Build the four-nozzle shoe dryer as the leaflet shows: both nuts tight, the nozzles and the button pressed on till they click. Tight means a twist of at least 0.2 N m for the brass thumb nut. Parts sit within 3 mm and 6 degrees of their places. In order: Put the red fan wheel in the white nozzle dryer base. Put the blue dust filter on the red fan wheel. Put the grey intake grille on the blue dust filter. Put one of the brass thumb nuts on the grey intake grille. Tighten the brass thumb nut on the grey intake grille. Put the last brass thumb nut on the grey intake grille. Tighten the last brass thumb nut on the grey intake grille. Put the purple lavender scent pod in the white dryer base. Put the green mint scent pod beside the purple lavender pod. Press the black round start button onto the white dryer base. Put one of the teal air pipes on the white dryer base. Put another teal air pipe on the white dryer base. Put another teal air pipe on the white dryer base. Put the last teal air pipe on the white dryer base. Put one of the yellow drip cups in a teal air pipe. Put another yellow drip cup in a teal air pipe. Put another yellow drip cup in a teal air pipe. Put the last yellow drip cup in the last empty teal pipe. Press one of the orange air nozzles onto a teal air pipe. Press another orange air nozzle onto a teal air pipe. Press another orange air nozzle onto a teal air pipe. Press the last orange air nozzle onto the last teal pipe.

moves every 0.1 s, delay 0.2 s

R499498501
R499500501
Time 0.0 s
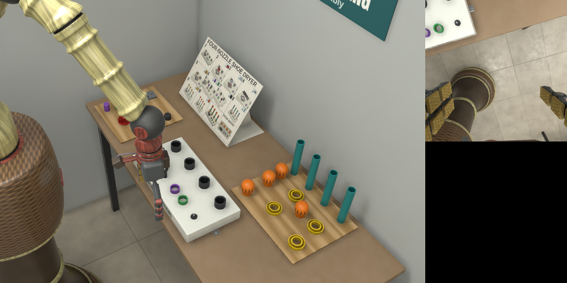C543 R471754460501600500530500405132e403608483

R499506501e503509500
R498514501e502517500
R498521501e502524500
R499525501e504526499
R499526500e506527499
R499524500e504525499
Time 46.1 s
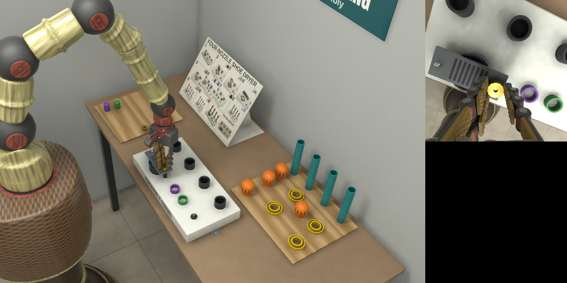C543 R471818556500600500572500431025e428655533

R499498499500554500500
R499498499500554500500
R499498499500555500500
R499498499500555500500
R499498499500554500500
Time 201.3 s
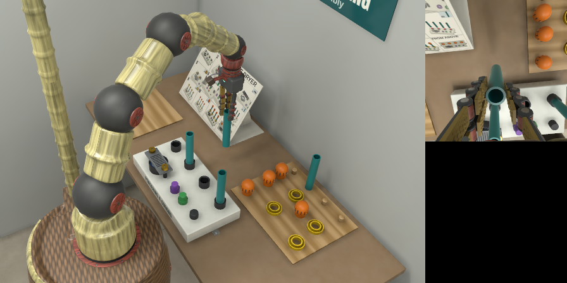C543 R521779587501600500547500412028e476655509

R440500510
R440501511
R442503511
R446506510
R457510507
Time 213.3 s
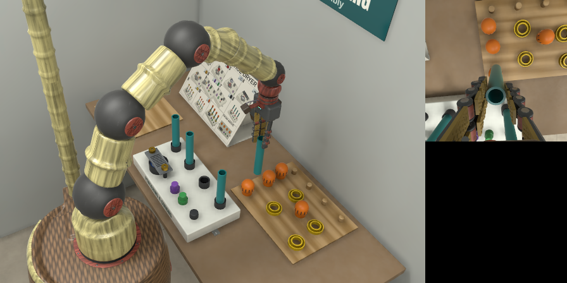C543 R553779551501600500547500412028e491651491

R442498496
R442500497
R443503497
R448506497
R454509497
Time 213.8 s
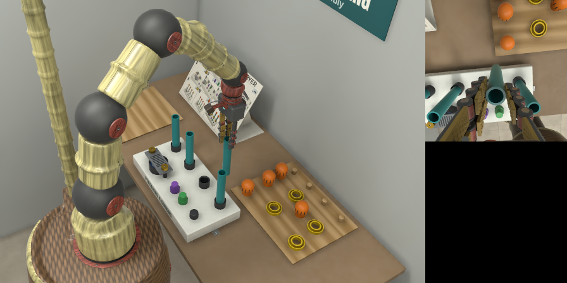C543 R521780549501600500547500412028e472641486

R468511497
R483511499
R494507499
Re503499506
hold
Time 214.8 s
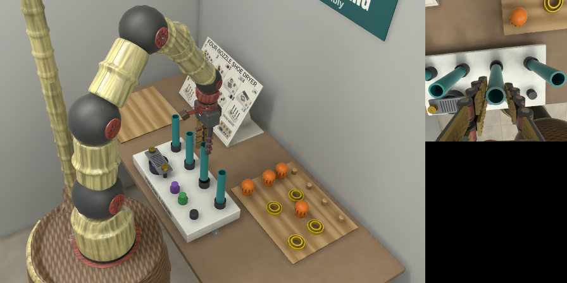C543 R507785548500600500547500412028e467640486

R500504499
R499504499
R499504499
R499504498
R500503498
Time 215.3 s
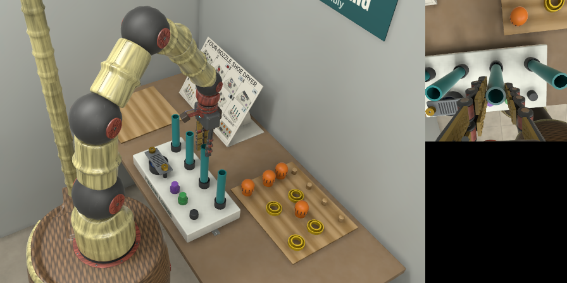C543 R507788547500600500547500412028e469641488

R499504498
R499504499
R499504499
R499503499
R499503499
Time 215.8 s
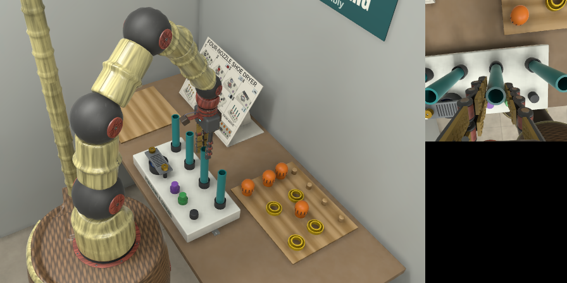C543 R507791547500600500547500412028e469643489

R499503499
R500503499
R500503499
R499503498
R499502498
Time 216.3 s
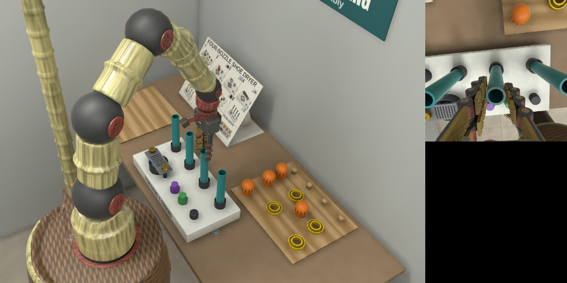C543 R507794548500600500547500412028e470644491

hold
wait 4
R500499499
hold
hold
hold
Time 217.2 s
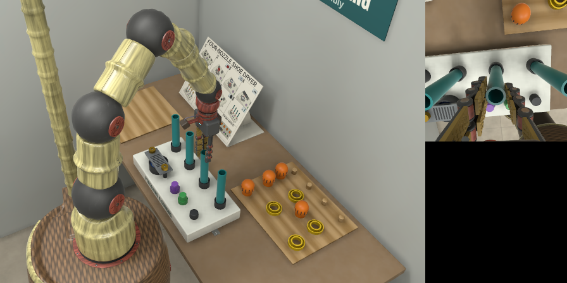C543 R507794547499600500547500412028e471645491

R499499499500500499512
hold
hold
hold
hold
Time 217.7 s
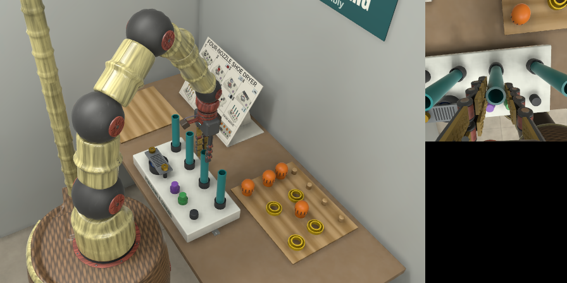C543 R507794548500600500547500412028e471645491

hold
hold
hold
R499494499
R500488499
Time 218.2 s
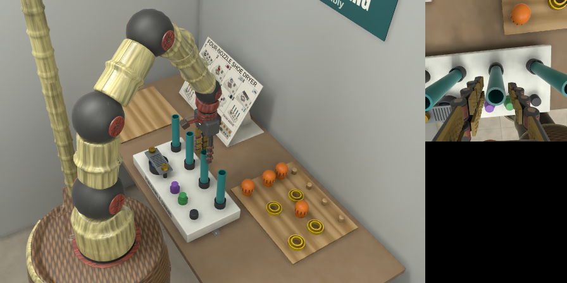C543 R507795548500600500547500412041e471645491

R500478499
R500468498500499500500
R507467496500497500529
R519476490500495500500
R533489484500492501500
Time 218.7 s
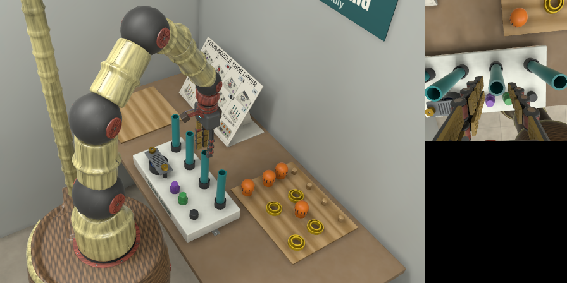C543 R508785547500600500548500412041e468641487

R545500480500489501500
R550508477500486500500
R552512476500485499500
R550515475500485499500
R549517476500484499500
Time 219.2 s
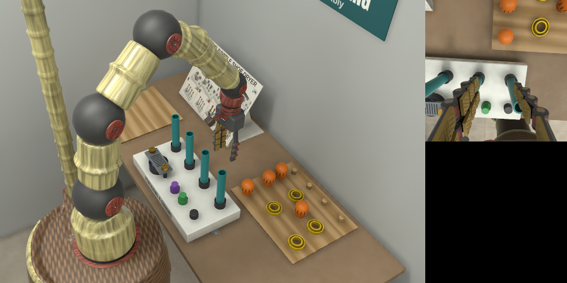C543 R528784540499600500562501422062e475641484

R550518477500483499500
R550519477500483499500
R550520477500483499500
R549521477500483498500
R549521477500483498500
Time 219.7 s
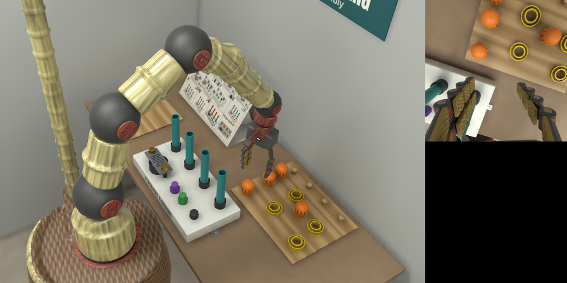C543 R554793529498600500582501442070e492650484

R549522477500484499500
R549523477501484499500
R548524478501484499500
R548524478500484498500
R548525478500485498500
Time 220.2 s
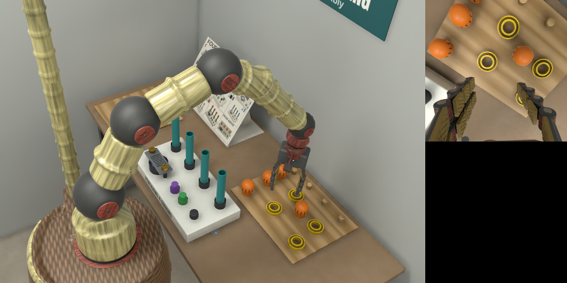C543 R582806518498600500596502471070e513666481

R545525479500486498500
R542525481500488499500
R534521485500490499500
R522516490500493499500
R511509494
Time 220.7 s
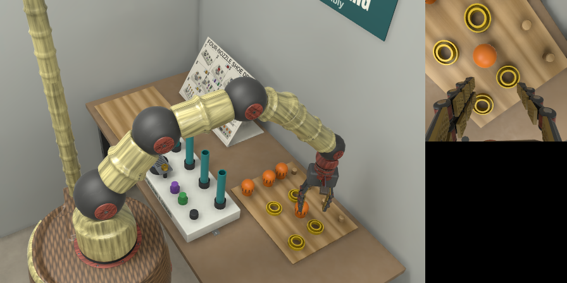C543 R604819509498600500600502493070e528684479

R503503498500499498500
hold
R499498500
hold
hold
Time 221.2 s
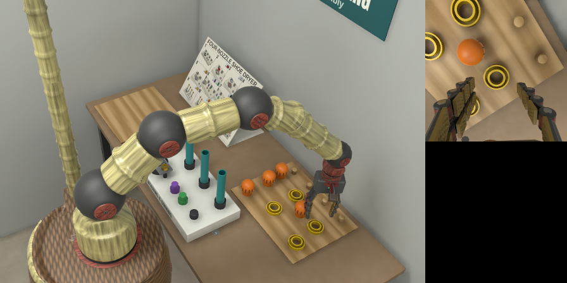C543 R607822508500600500600500496070e530687478

R500503499
R500509499
R499518498
R499524498
R499528498
R499527499
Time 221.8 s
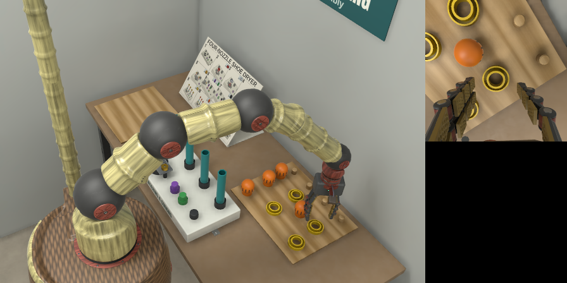C543 R607826508500600500600500496070e531690479

R499520499
R499512499501500500485
R499505499
R500501499
hold
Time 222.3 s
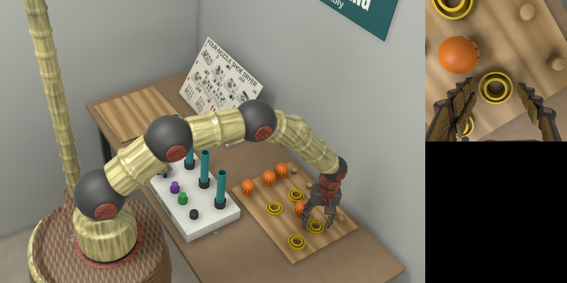C543 R607839508500600500600500496070e534699479

hold
hold
hold
hold
R499499499500500500496
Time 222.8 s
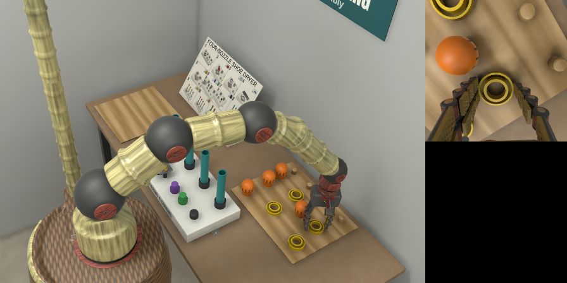C543 R608839508500600500600500496058e534699479

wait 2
R499492499
R499484499
R500468499
R498456499
R492447500500502500500
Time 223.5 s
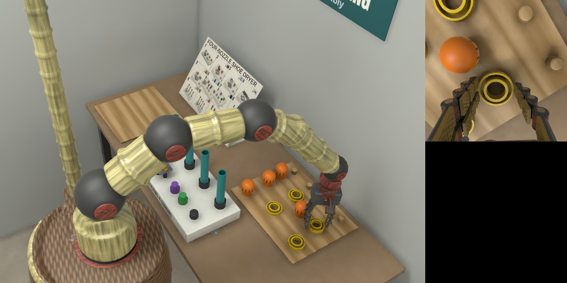C543 R608834508500600500600500496057e533695479

R484446502500503500500
R474449505499504500500
R465454507499505501500
R458459508500506501500
R455463509500506501500
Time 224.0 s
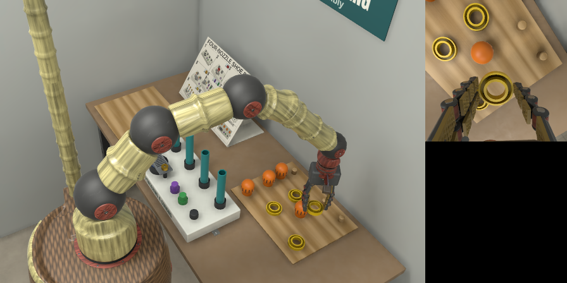C543 R598809510501600500600499491057e522673478

R452467509500506501500
R450470510500506502500
R449473510500506502500
R448475510500506501500
R447477511500506501500
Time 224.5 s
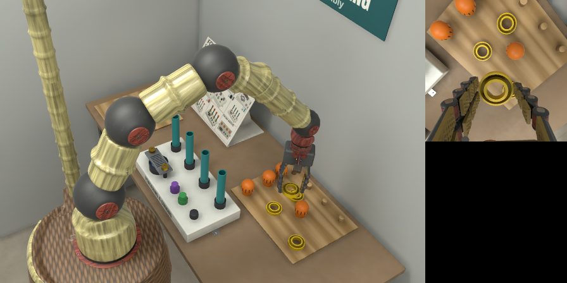C543 R574793514501600500598499480057e504654477

R445479511500506501500
R445481511500506501500
R445483511500506501500
R445486511500506502500
R445489511500505502500
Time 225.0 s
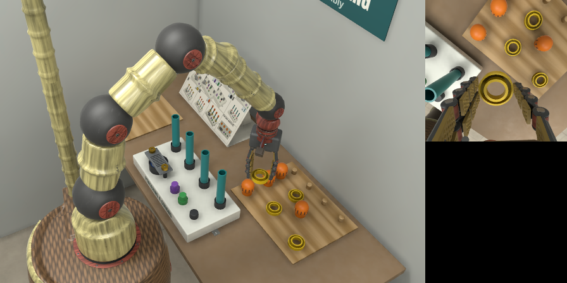C543 R547783519502600500595499470057e484642475

R447494510500505501500
R452499509500504501500
R466506506500503501500
R482509503
R494507501
